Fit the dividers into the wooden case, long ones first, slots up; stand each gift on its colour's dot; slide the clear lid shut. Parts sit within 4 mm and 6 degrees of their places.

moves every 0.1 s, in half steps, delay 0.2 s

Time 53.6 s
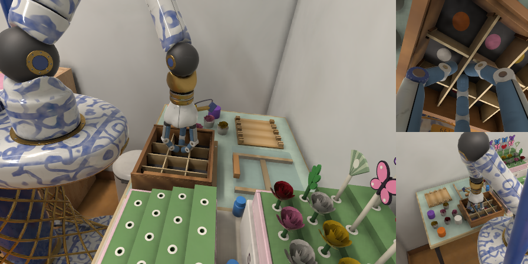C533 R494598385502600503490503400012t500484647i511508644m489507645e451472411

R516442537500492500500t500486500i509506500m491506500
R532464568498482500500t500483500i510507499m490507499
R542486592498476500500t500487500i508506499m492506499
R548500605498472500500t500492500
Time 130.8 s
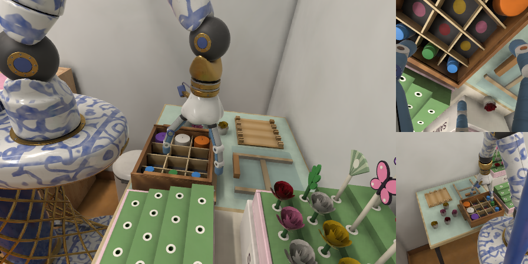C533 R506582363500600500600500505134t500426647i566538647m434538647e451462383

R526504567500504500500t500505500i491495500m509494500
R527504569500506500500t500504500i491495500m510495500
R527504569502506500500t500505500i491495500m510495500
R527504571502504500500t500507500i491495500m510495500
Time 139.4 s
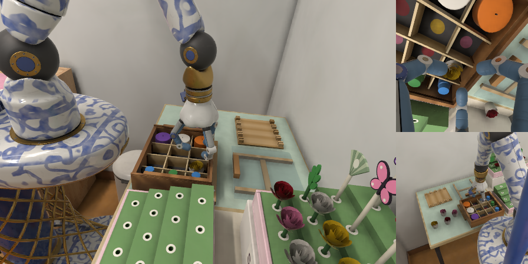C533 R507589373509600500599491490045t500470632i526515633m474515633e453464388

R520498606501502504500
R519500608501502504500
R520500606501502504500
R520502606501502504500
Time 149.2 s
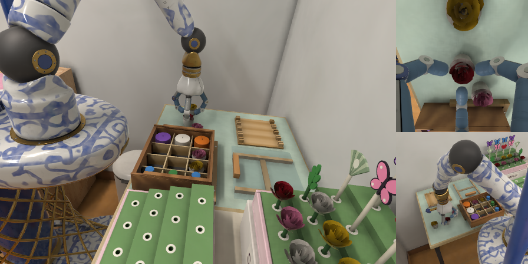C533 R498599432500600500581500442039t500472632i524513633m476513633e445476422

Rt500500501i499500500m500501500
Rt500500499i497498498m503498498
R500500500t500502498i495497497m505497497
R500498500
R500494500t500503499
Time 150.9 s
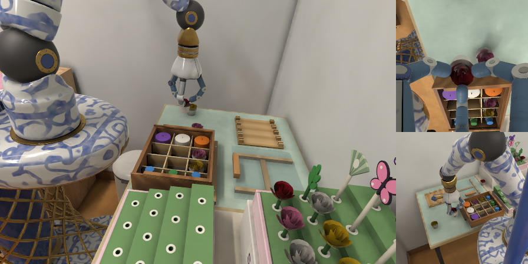C533 R493580418498600501573502432031t500475632i520511633m480512632e435464408

R462502395497530508500e492484462
R465504401497528508500e499490469
R469508412497526506500e502494476
R476512433495520503500e508498487
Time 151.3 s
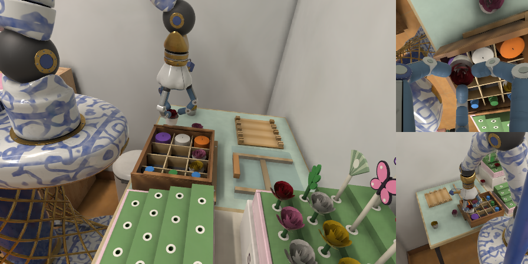C533 R485580396494600502556505417031t500475632i520511633m480512632e432459397

R483516453495514503500e512502498
R492512474e512504504
R497504491t500505497m505495497e503502505
hold
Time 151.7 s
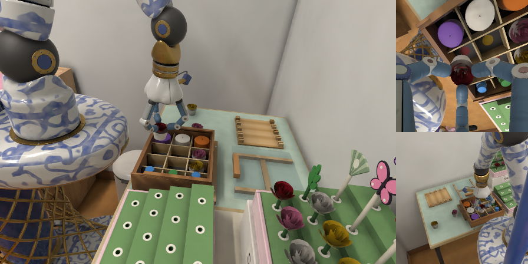C533 R480582382492600502542505410031t500475632i520511633m480512632e434458393

hold
hold
R500514500
R500530500
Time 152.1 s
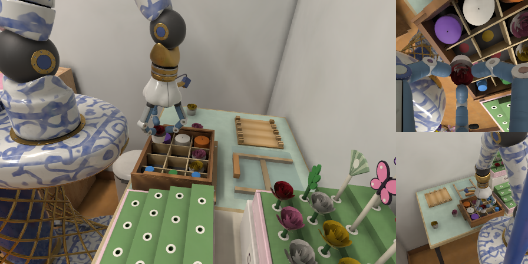C533 R479583381491600501542505409031t500475632i520511633m480511632e434458394

R500542500
R498544500502500500500
R498542498
R500536498
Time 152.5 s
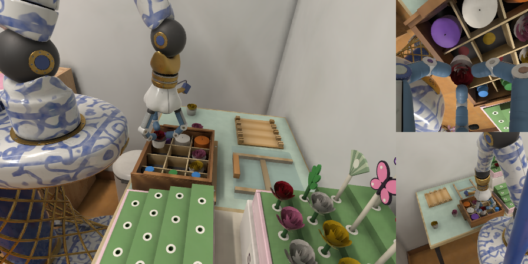C533 R480588381491600501542504409031t500475632i520511633m480511632e439461397

R500528500500500500500
R500520500t500504498i495497497m504496498
R500510500t500501499i498499499m501499499
Rt500499500i501500500m499500500
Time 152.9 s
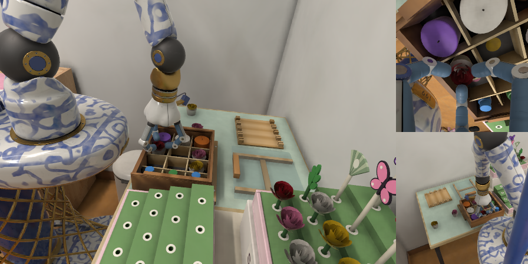C533 R479595381491600501542505409031t500475632i520511633m480511632e447465400

Rt500498500i501501500m499501500
Rt500498500i502501500m498501500
Rt500497500i503502500m498502500
Ri502501500m498501500
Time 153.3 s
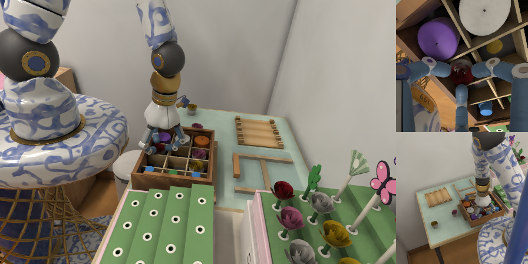C533 R479597381491600501542505409032t500475632i520511633m480511632e449465400

Rt500498500
hold
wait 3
R500478500t500499501
R501458504t500496501i502501500m498501500
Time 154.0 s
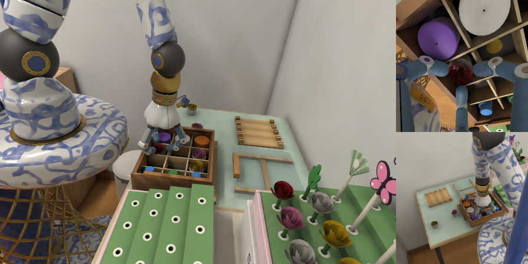C533 R479597381491600502542505409037t500472632i523513633m477513633e449465400

R507452521500496498500i504503500m496503500
R513458545500490498500t500498500
R521470572500484498500
R526480591500482498500e479504533
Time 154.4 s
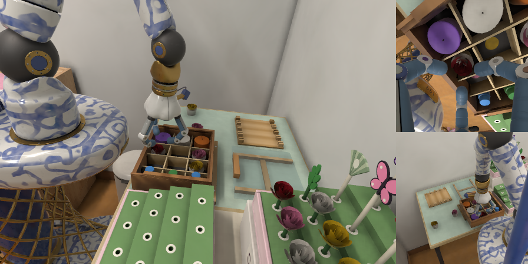C533 R480590382491600502543505410042t500469633i524514633m476514633e442462398

R529490600503480496500e487512543
R530496602503478496500e495516542
R530498602503478496500e500518540
R530500604503478496500e501520543
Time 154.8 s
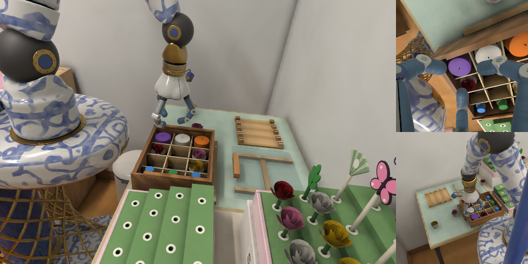C533 R484586397493600501552504415046t500468633i527516633m473516633e436462404

R530502604503478496500e503524545
R530502604503478494500e505526545
R530504602503478494500e507530544
R529508600503478496500e509534544
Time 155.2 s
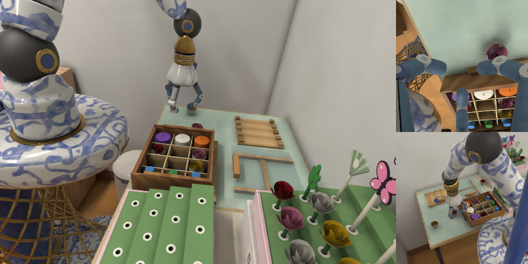C533 R492585422495600500567503426046t500469633i527516633m473516633e436467414

R526512589503480496500
R523516574503484496500
R516524551503488496500
R511528532
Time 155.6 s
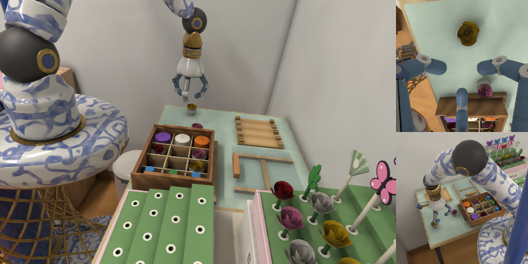C533 R497587443498600500578502437046t500469633i527516633m473516633e438474423

R506518515500498498500
R502506502500498500500
R500500498
hold
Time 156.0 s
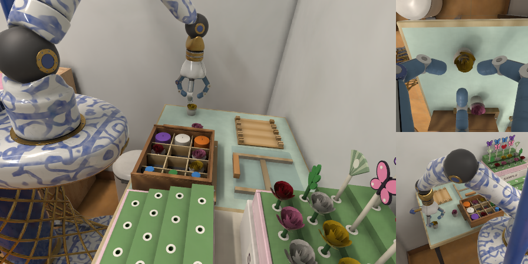C533 R500591451499600500581501442046t500469633i527516633m473516633e440479428

hold
R504518503
R510536504t500502500i498498500m502498500
R508542503t500504500i496497500m504497500
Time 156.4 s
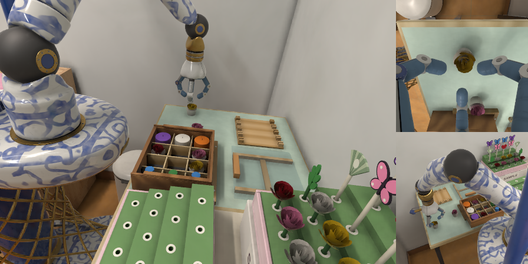C533 R500592451499600501582501442046t500469633i527516633m473516633e441479428

R502534500i496497500
R500520498t500504500i495498500m504498500
Rt500505500i495498500m504498500
Rt500505500i495498500m501500500
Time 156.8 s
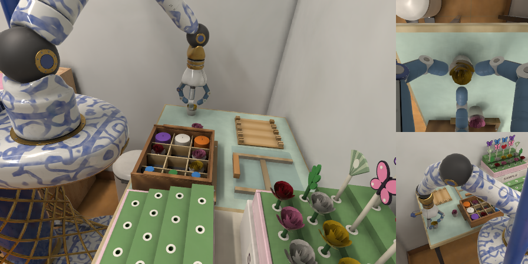C533 R501599451499600500582501442039t500472633i524513633m476513633e444483431

Rt500499500i498499500
Rt500501499i498498498m503498498
R500500500t500502498i496497497m506496497
R498498500t500503498
R498494500t500504498i495497498
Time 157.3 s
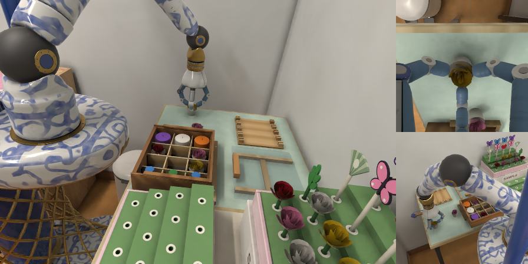C533 R501600451499600501582501442035t500473633i520512633m478513633e444484431

R500492500
R502476500m505497498
R500460500t500504498i495497497
R500446500m506496497
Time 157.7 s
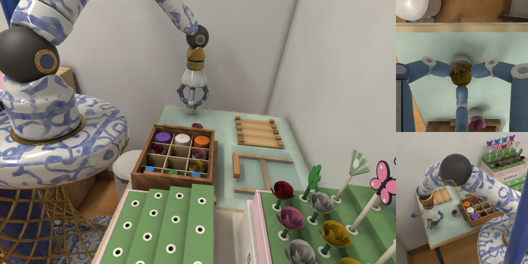C533 R501599451499600501582501442032t500474632i519511632m479512632e444483431

R501438496
R498440475
R494448446e479460464
R491462416e483458455
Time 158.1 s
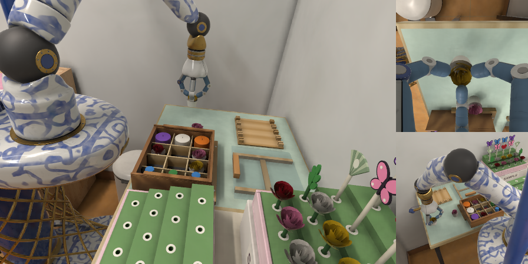C533 R501589451499600501582501442032t500474632i519511632m479512632e441478427

R488476395t500505497i494496496m507496496
R488488383
R489494381
R487498380t500505498m507495496
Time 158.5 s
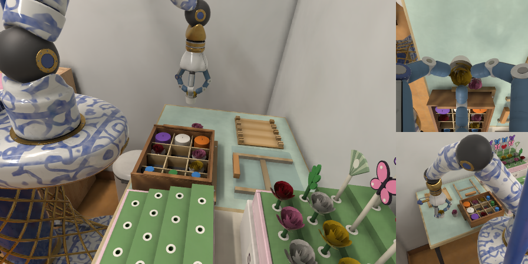C533 R499580435500600501582501442031t500474632i519511632m479512632e437469417

R487498380
R487500380
R488502383e503484456
R487504389e506490464
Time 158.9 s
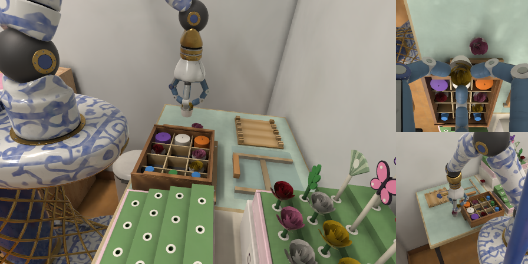C533 R497580410499600501582501442031t500474632i519511632m479511632e437462404

R489506401
R492512422
R495516444
R498510471
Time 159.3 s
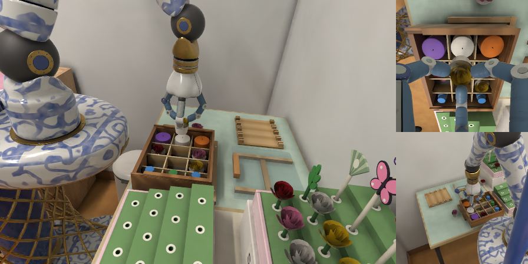C533 R494581387499600502582501442031t500474633i519511632m479511632e439460395

R500504490
hold
hold
hold
